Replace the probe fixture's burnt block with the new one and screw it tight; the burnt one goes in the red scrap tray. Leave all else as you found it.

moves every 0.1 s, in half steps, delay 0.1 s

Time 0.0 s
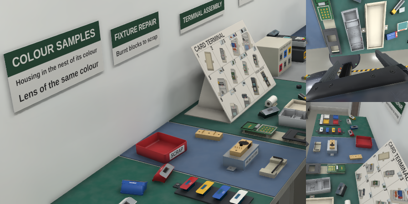C522 R643658652500600501541499591110e658556580

hold
B504504500
B513513500
B524524500
B530530500
B530530500
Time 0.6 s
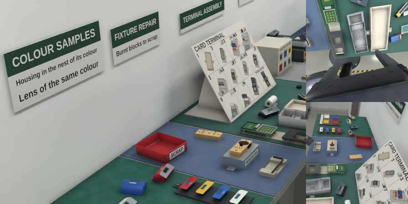C522 R634657648500600501541500591110e651556577

B522523500
B511511500
hold
hold
hold
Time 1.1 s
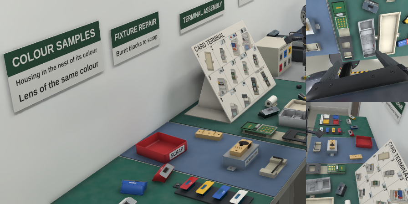C522 R623658644500600501541499591110e639556572

hold
R486502490500512500460
R470508481498528501460
R449514469499552498460
R432518460499574498460
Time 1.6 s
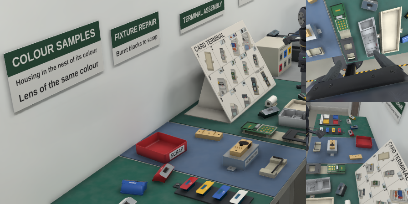C522 R617659641500600500559500580090e637556571

R416520452500586500462
R411522448500592500500
R410522446500594500500
R407524445500596500500
R410524446501592502500
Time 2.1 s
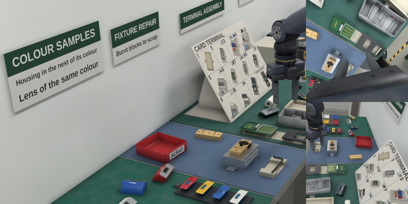C522 R593665626501600500600499508052e629556569

R407524445501594502500
R408522447500594500500
R411522450500592500500
R419520453501588502500
R429516459501582502500
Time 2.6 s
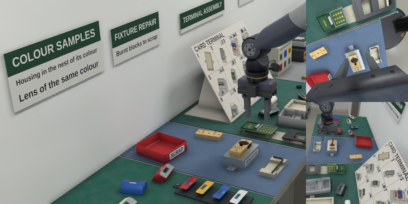C522 R568672612500600500570500429052e617559568

R445512468500564500500
R466508480500540500500
R484504491501518502500
hold
hold
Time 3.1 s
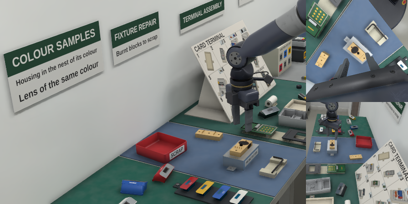C522 R559674607500600500543500410052e612561568

hold
hold
hold
R504498501
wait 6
R499514498500500500467
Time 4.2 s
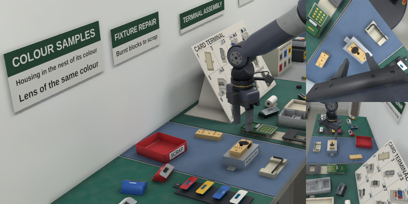C522 R559674607500600500543500410052e612561568

R496532495
R494546494
R491552492
R494546496
R499534498
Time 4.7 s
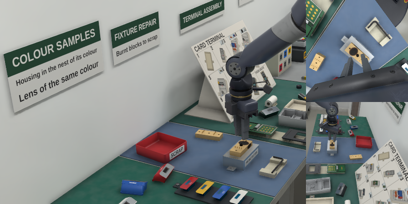C522 R558685605500600500543500410019e605565572

R500522500
R502516499
hold
R502504499
hold
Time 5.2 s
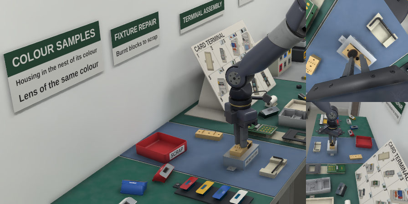C522 R557689605500600501543501410019e604566573

hold
R502498499
R502494499499500498495
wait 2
R500498500
R500498500500500500486
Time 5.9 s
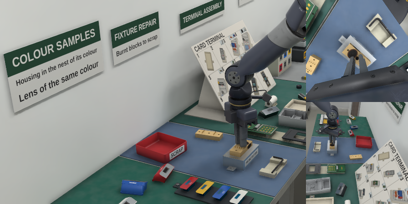C522 R557688605500600500543500410014e604566573

hold
hold
R501498502501500502500
hold
hold
R501498502500472500500
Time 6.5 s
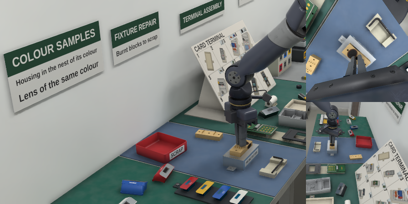C522 R558688605500600500543500410007e604566573

R501498502500442500500
R501498502500432500500
R501498502498434501500
R501498502498458501500
hold
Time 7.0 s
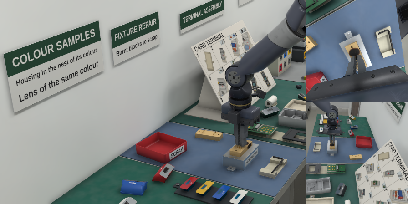C522 R558688605500600500581500441007e604566573

hold
R501498502501454502500
R501498502501410502500
R501498502501392502500
R501500502498392501500
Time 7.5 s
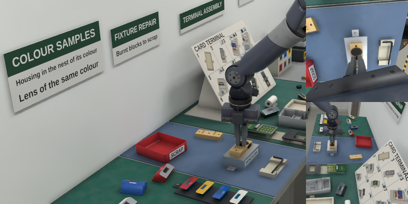C522 R558688605500600500599500483007e604566573

R499500503498392501500
R499500503499390503500
R499500503501390502500
R499500503501394502500
R499500503501392502500
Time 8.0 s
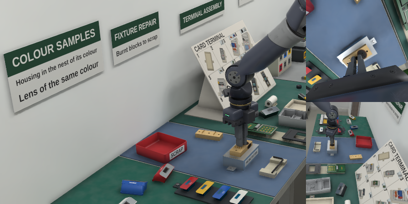C522 R558688605500600500573500568007e604566573

R498500501499392503500
R498500501499392503500
R498500501499392503500
R498500501498390501500
R498500501498390501500
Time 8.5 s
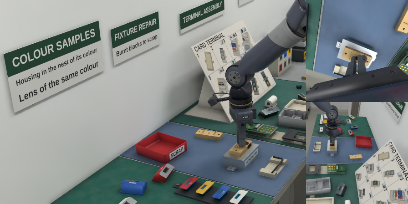C522 R558688605500600500472500596007e604566573

R498500501499390503500
R498500501499390503500
R498500501499392503500
R498500501498392501500
R499500498498392501500
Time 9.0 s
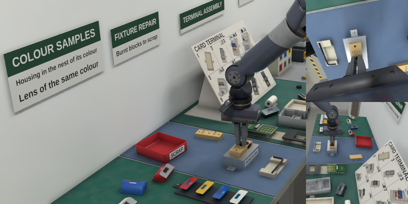C522 R558688605500600500403500526007e604566573

R499500498499390503500
R500500500499392503500
R500500500498398501500
R500500500500436500500
R500500500500476500500
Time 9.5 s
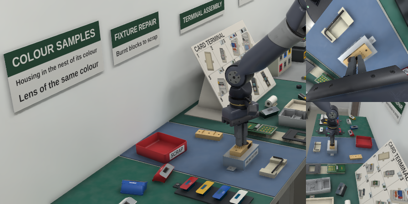C522 R558688605500600500423500436007e604566573

hold
hold
R500500500500544500510
R500500500500588500506
R502500499500602500500
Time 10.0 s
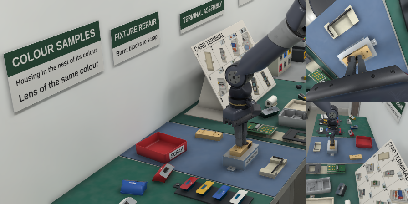C522 R557688605500600500413500451017e604566573

R502500499502602499500
R502500499502604499500
R502502499500602500500
R502500499500600500500
R500500500502602499500
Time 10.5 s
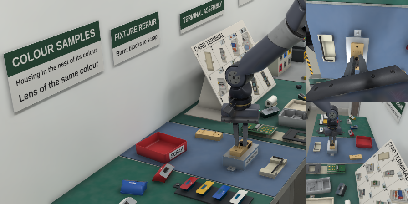C522 R558689605500600500410500544013e604566573

R500498500502604499500
R502500499500602500500
R502500499500602500500
R502498499500602500500
R500498500502602499500
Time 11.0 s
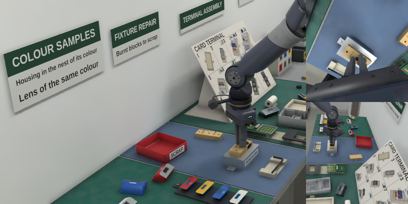C522 R557689605500600500487500599013e604566573

R500500500502602499500
R502500499500604500500
R503498501500604500500
R503498501500602500500
R500500500500602500500
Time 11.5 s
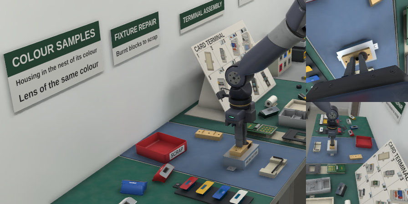C522 R558688605500600500575500567013e604566573

R500500500502602499500
R502498499502604499500
R502498499500602500500
R502500499500602500500
R500500500502602499500
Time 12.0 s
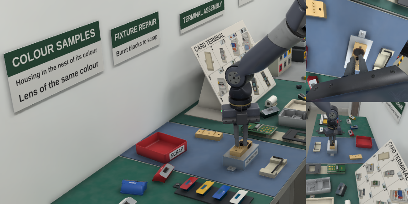C522 R558688605500600500597500476013e604567573

R500498500502604499500
R502498499500604500500
R502500499500602500500
R502500499502604499500
R500498500502602499500
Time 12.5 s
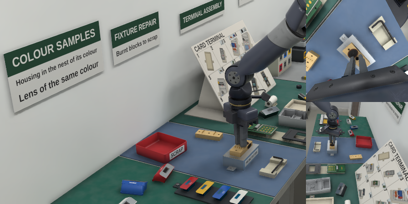C522 R557689605500600500534500406013e604567573

R500498500500602500500
R502498499500596500500
R502500499502560499500
hold
hold
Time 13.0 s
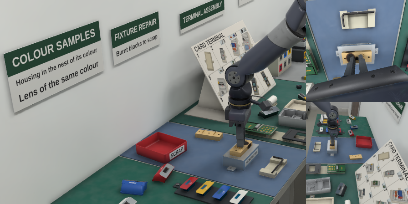C522 R557689605500600500460500408013e604567573

hold
R502498499500456500486
R502498499498414501500
R500498500498400501500
R500498500499396503500
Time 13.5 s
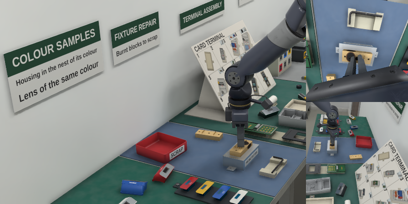C522 R557689605501600500501500400009e604567573

R501498502499396503500
R501498502498398501500
R501500502500398500500
R501500502500398500500
R501500502498398501500
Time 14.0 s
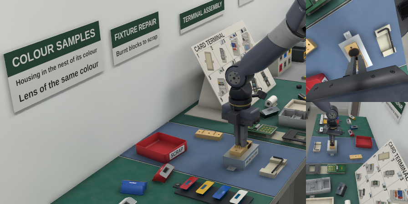C522 R558688605500600500584500446009e604566573

R501500502498398501500
R501500502500398500500
R499500503500400500500
R499500503498400501500
R499500503498398501500
